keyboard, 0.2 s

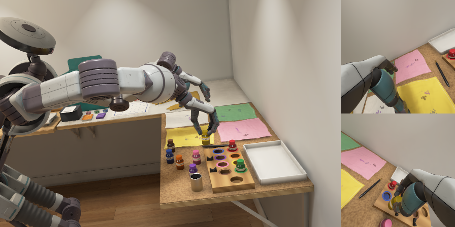R 76 614 1405, 0 100 1, 100 0 2, 18, tips 21 35 153, 30 73 155, 6 74 154. L 52 572 1698, 0 100 0, -97 0 -23, 119, tips 22 14 152, 30 -130 154, 6 -130 154. Base. Camera 759, -4 34 94, 99 13 0

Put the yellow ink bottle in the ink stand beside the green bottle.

R> d29 s24 x15
